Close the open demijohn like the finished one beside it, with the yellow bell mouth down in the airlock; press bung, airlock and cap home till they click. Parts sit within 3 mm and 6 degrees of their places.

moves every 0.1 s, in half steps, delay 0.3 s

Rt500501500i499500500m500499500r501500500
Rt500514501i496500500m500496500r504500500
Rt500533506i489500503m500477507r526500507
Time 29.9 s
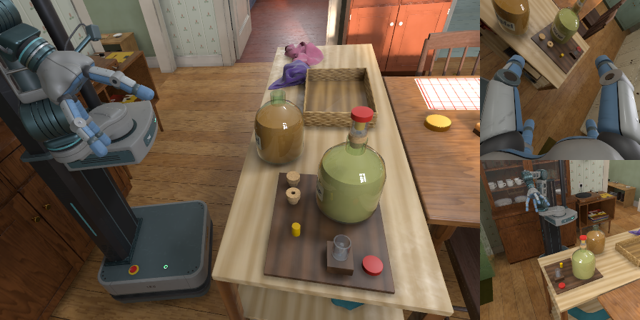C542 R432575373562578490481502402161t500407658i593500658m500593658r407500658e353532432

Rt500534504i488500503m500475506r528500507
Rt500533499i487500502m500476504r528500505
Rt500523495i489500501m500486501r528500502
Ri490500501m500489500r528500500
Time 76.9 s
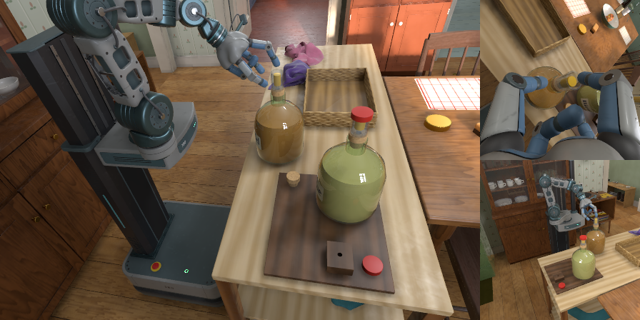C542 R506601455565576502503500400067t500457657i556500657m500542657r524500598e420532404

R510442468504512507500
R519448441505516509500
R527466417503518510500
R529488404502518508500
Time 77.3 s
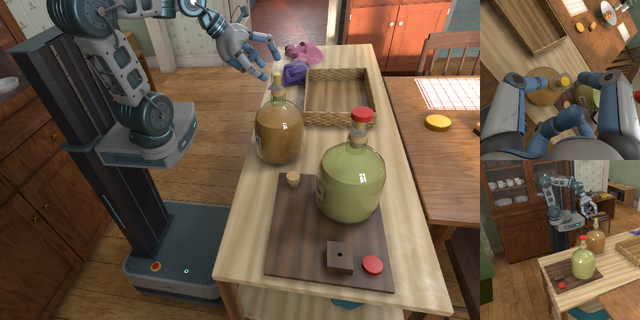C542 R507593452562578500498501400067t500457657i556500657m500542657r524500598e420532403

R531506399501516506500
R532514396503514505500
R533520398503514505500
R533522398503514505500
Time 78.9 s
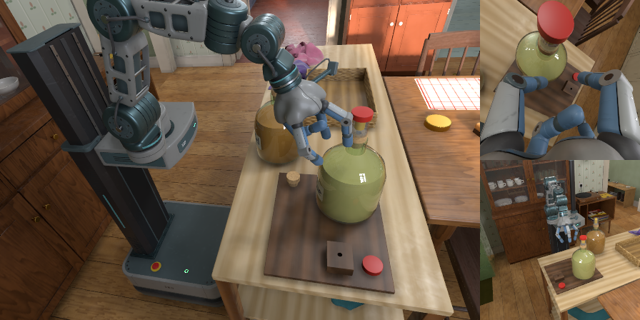C542 R535608371542589485459504409067t500457657i556500657m500543657r524500598e439534405

R552564431500514504500
R552568435500514504500
R552574444501514506500
R549580450501514506500
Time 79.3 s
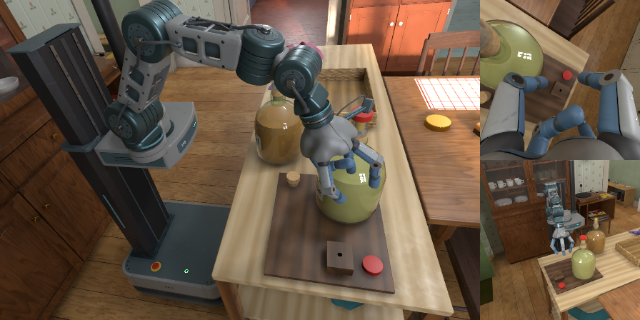C542 R546622352535592483449503414067t500457657i556500657m500543657r524500598e459546394

R543586460500514504500
R535586468500512504500
R528580479500512504500
R522574486499510503500
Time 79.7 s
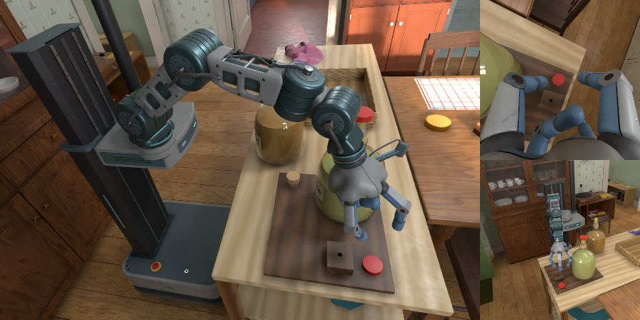C542 R555639340529594481440502420067t500457657i556500657m500543657r524500598e476560388

R514562493499508503500
R507554496499506503500
R505542502501504502500
R503530501500504500500
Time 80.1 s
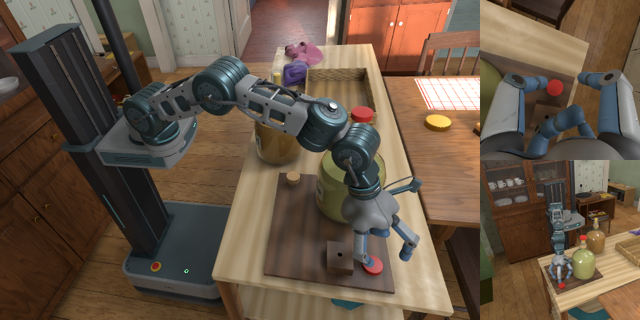C542 R559655336524595480435500424067t500457657i556500657m500543657r524500598e485573386

R503516501
R500506500
hold
hold
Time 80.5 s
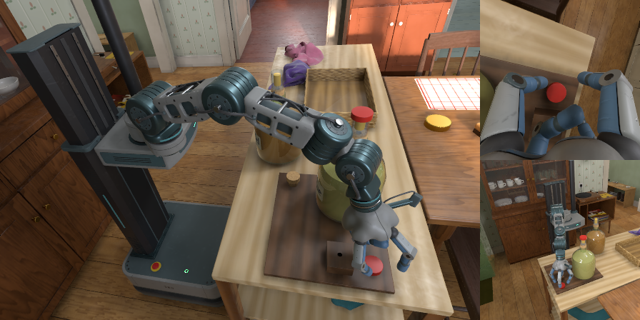C542 R560662336523595479433500426067t500457657i556500657m500543657r524500598e487577386

R500512500
R500524500
R501528502e503520496
R501524502e500522496
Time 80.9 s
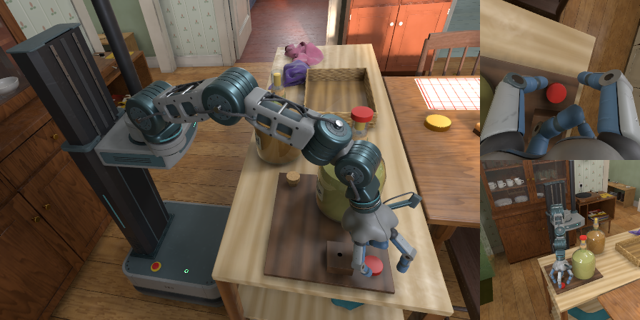C542 R560663336523595479433500426067t500457657i556500657m500543657r524500598e487577385

R500518500e501514497
R499514498
R500508500
hold
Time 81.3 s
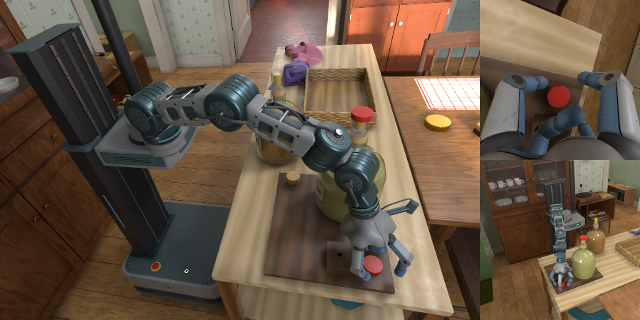C542 R560668336523595479433500426067t500457657i556500657m500543657r524500598e488581385

hold
Rt500511500m500488500
Rt500515500m500486500
hold
hold
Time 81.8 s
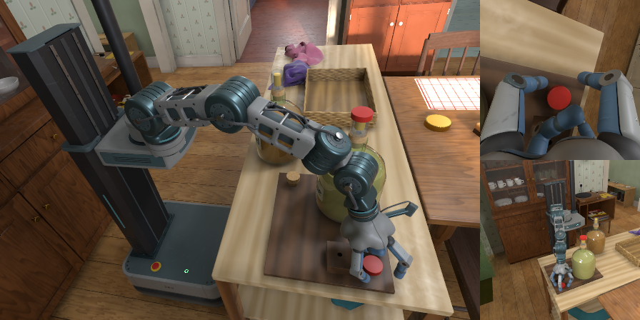C542 R560669336523595479433500426064t500458657i556500657m500541657r524500598e488582385

Rt500503500m500496500
Rt500505500m500493500
Rt500506499m500490499
Rt500508498m500488498
Rt500508497m500486496
Rt500509495m500485493
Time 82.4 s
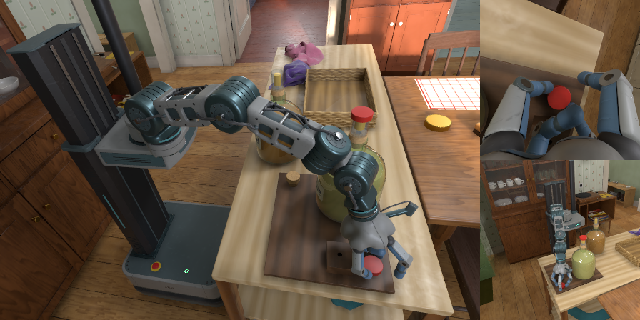C542 R560669336523595479433500426041t500470659i556500657m500531659r524500598e488582385

hold
hold
R500480500500498500500
R498456501
R495432503500494500500
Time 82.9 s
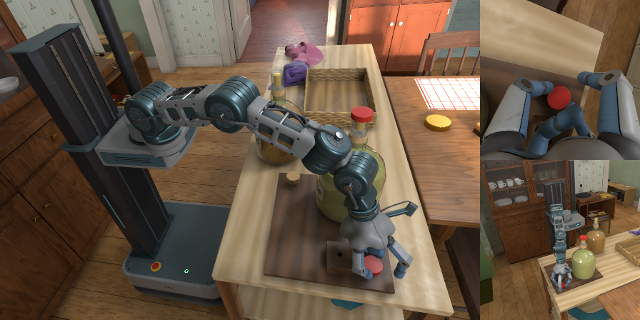C542 R560669336523595479433500426040t500471657i556500657m500530658r524500598e488582385

R490416507500490500500
R481404516500488500500
R473400525500486500500
R464402534501486502500
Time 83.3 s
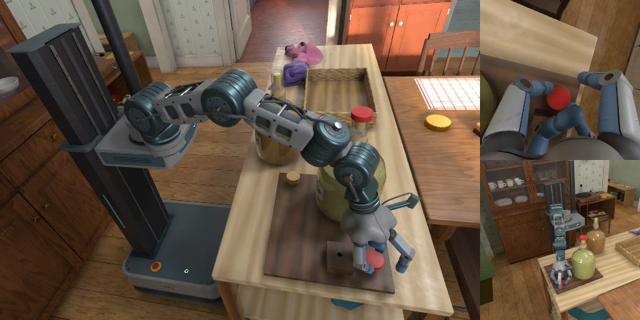C542 R559659337523595480435500424040t500471657i556500657m500530658r524500598e484573386

R458408542501486502500e442434518
R454414551501486502500
R450420557503486501500
R453426567503486501500
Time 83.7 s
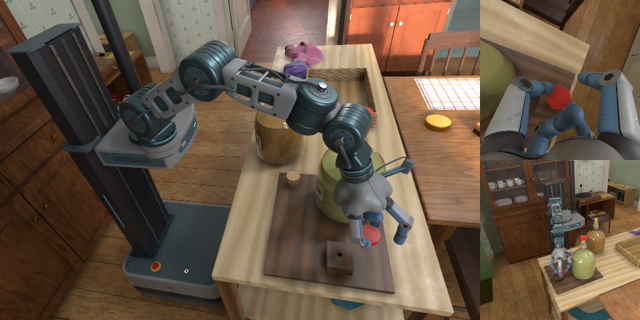C542 R553638342526595482443500418040t500471657i556500657m500530658r524500598e474557389

R454432573501486502500
R455438579501486502500
R458442585501486502500
R461448590501486502500
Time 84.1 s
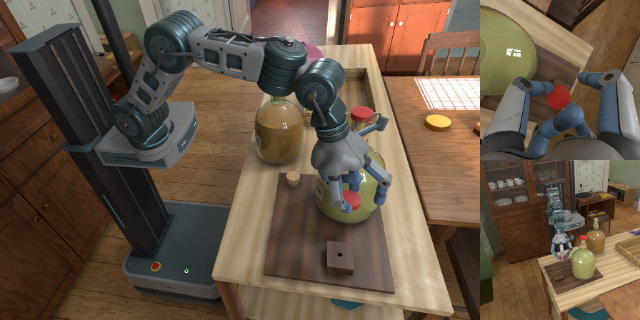C542 R543621355528595485452500412040t500471657i556500657m500530658r524500598e459544396

R464452592501486502500
R466456596501486502500
R470458599503486501500
R473462601503486501500
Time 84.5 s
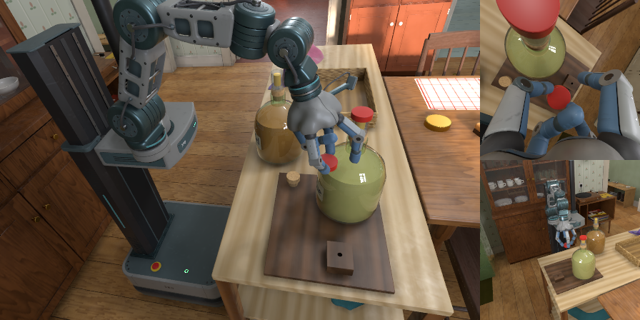C542 R534609373529595487461499408040t500471657i556500657m500530658r524500598e446536405

R476464602501488502500
R477468604501488502500
R479468603501488502500
R481470604501488502500
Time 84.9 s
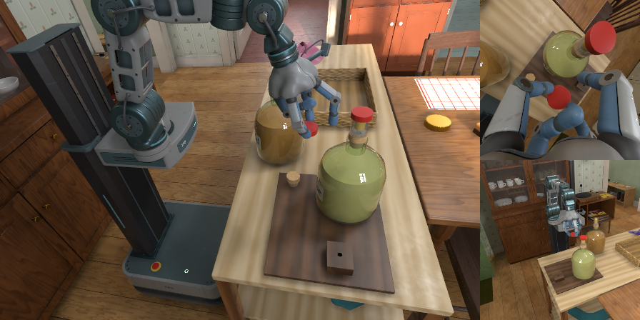C542 R528600394530595491471500404040t500471657i556500657m500530658r524500598e436532412

R482472606501488502500
R482472606501486502500
R483474603501486502500
R486480599500486500500
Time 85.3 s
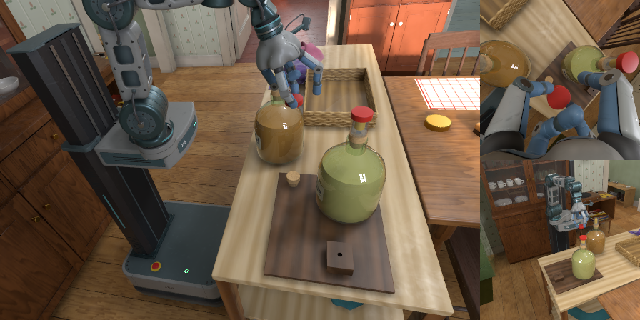C542 R524594414530595493478500402040t500471657i556500657m500530658r524500598e432531415

R488484594500488500500
R488490582501488502500
R492496572501486502500
R493508556500486500500
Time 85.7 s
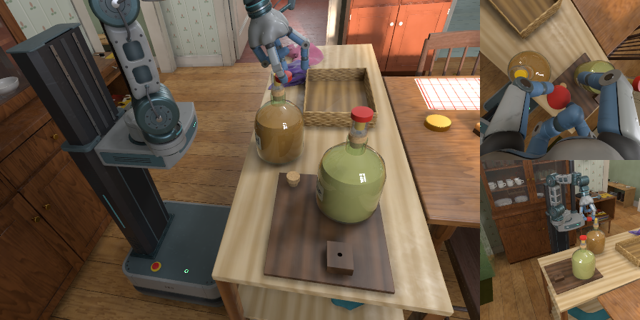C542 R520589439531595496489500401040t500471657i556500657m500530658r524500598e433531418

R494516541500486500500
R497520524500490500500
R499518512501494502500
R499512503
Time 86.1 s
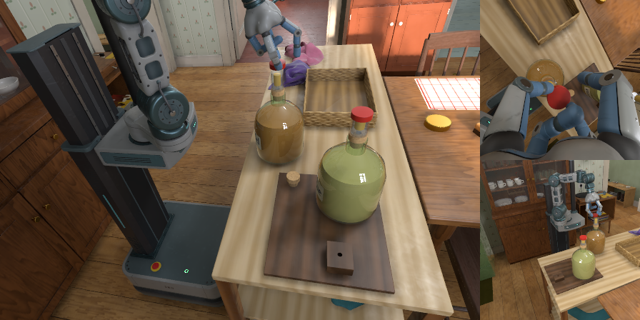C542 R518589453531595499499499400040t500471657i556500657m500530658r524500598e436531420

hold
hold
hold
hold
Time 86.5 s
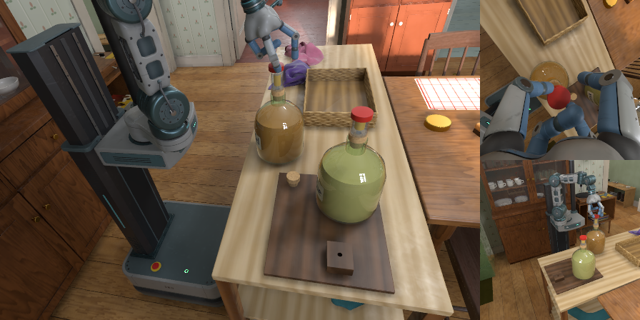C542 R518592455530595501503500400040t500471657i556500657m500530658r524500598e436531420

R503504501499500498500
R503508501
R501510502
R501510502
R500510500
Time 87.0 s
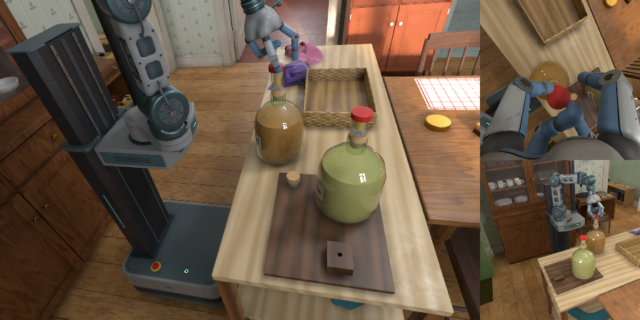C542 R518593455531595500503499400040t500471657i556500657m500530658r524500598e436531420

R500510500
R500510500
R500510500
hold
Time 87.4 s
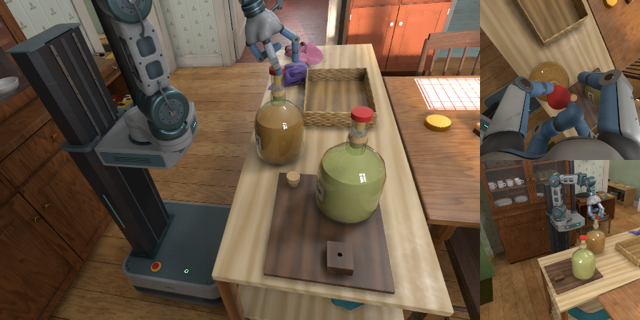C542 R518595455531595500503499400040t500471657i556500657m500530658r524500598e436531420

hold
hold
Rt500481500m500516500
Rt500475498m500514499
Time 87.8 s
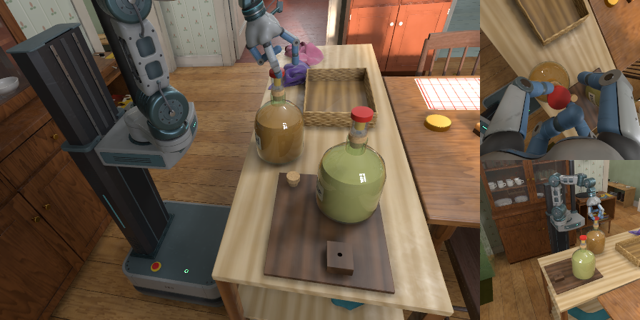C542 R518596455531595500503499400040t500471657i556500657m500530658r524500598e436531420

Rm500514499
Rt500491500m500509500
Rt500505502m500502500
Rt500509502m500499500
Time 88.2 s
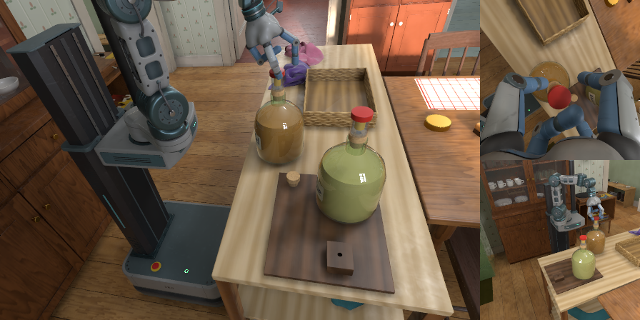C542 R518596455531595500503499400073t500450656i556500657m500542658r524500598e436531420

hold
hold
hold
hold
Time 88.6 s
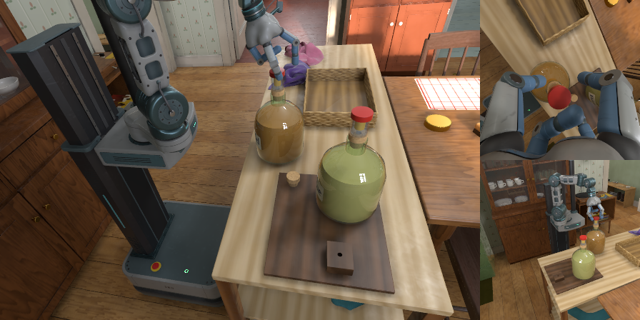C542 R518596455531595500503499400070t500456657i556500657m500544658r524500598e436531420

R500492496500500491500
R498484487502500481500
R494478471502500477500
R495480455501500475500
R496492453500500478500
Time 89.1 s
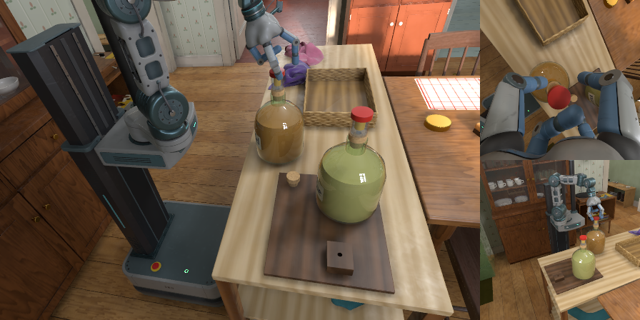C542 R518595455535594500503499400068t500457657i556500657m500544657r524500598e433531418

R496502457500500482500
R498512474502500490500
R500518491
R501520502
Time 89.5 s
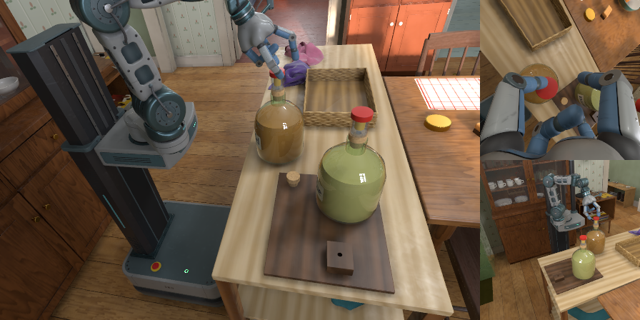C542 R517592446550586501503500400068t500457657i556500657m500544657r524500598e422532410

R501520502
R500526500t500498502
R501530497496500502500t500496503
R501534497t500493504
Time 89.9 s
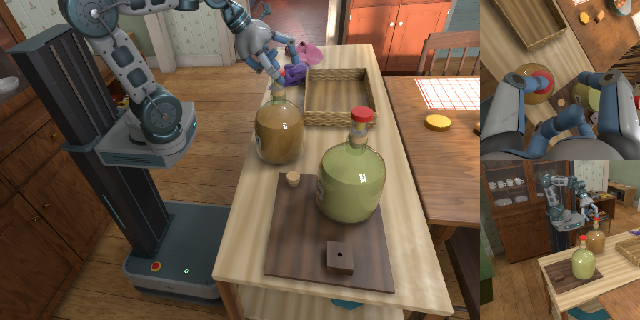C542 R517594444554584503503501400066t500459656i556500657m500544657r524500598e420532409

R503536496t500489505
R502536495t500486505
R504538498t500484504
Rt500483503
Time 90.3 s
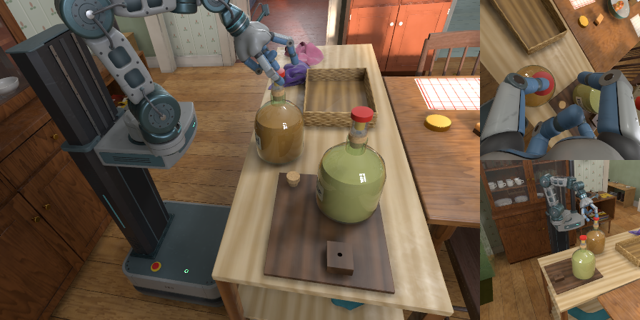C542 R517595445555583505503504400065t500460657i556500657m500544657r524500598e419532409

R504538503t500483502
R505534504t500483501
R504516507t500485500
R502492508t500487499
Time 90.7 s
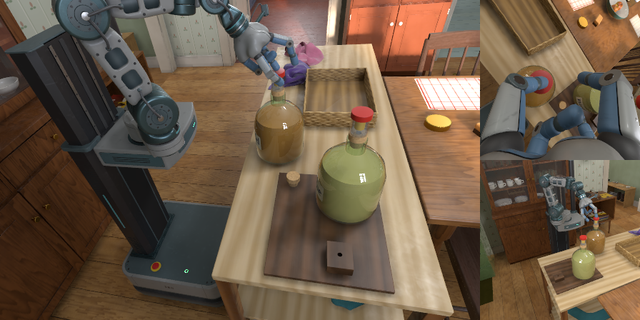C542 R517595444556583506503506400068t500457659i556500657m500544657r524500598e418533408

R491466514t500492499
R474444515493500504500t500506499
R448458522t500512500
R433484527497500504500t500511500
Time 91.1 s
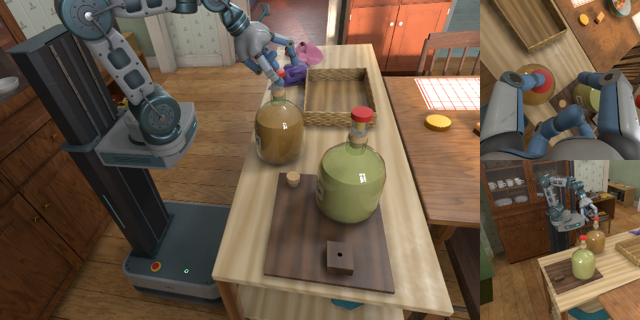C542 R517593444553585504503503400081t500444658i556500657m500544657r524500598e420533408

R430496527497500504500t500507500
R436498524
R447498523497500504500
R456500520
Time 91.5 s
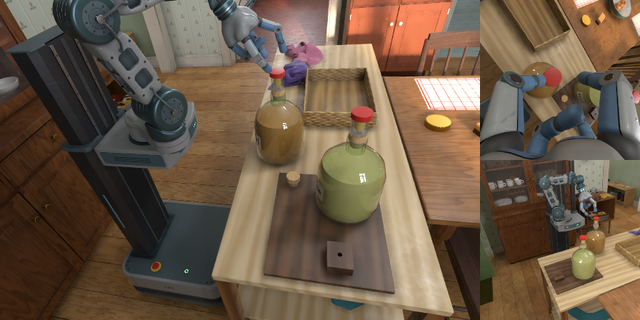C542 R506586449552585502503501400070t500455658i556500657m500543657r524500598e424535400

R465500516500502504500
R474500511
R487500505
hold
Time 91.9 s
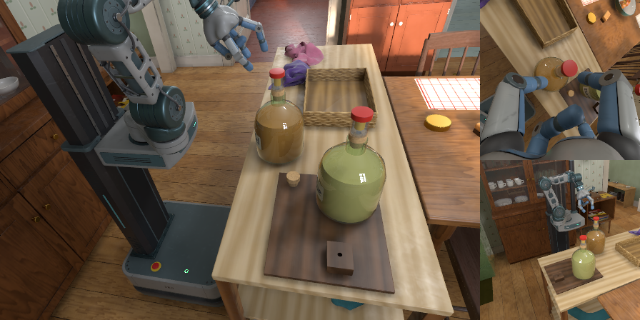C542 R495586453551586502503500400068t500457658i556500657m500543657r524500598e428534398

hold
R501500502
hold
hold
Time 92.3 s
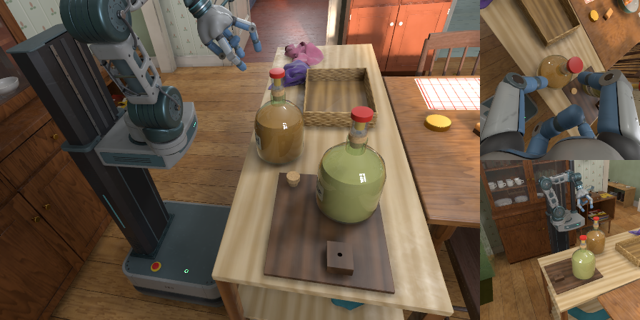C542 R492586454550587501503500400068t500457658i556500657m500543657r524500598e429534399

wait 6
R499500498
hold
hold
hold
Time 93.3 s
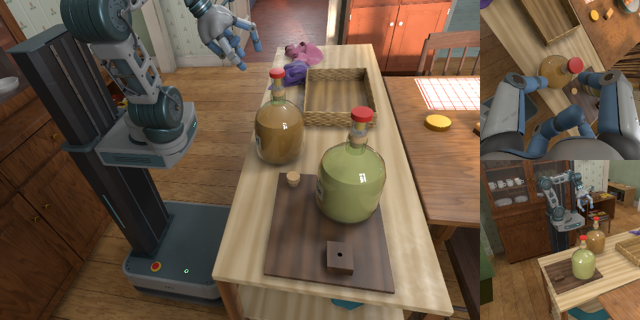C542 R492586455550587501503500400068t500457658i556500657m500543657r524500598e429534399

hold
hold
hold
hold
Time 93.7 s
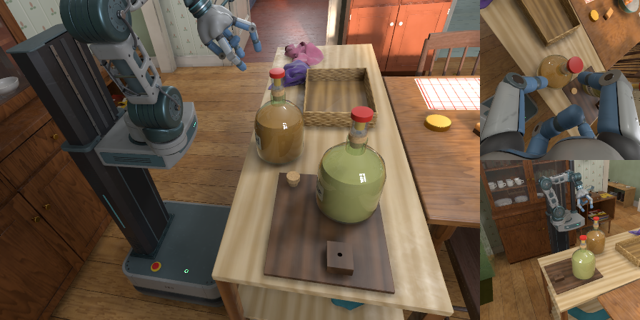C542 R492586454550587501503500400068t500457658i556500657m500543657r524500598e429534399

done
